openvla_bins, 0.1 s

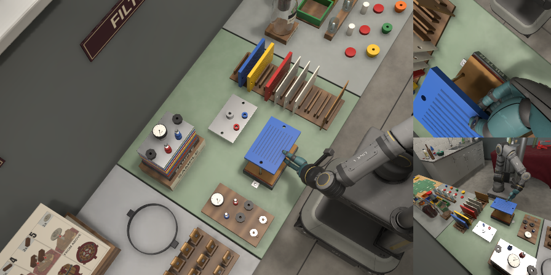R 246 51 1333, -69 -58 43, 27 35 90, 6, tips 16 36 102, 18 56 106, 3 54 106. Base. Camera 2215, -8 -38 -92

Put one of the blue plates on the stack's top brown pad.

128 129 130 128 128 128 0 128 128 128 128 128 128 128 128 128 128 128 128
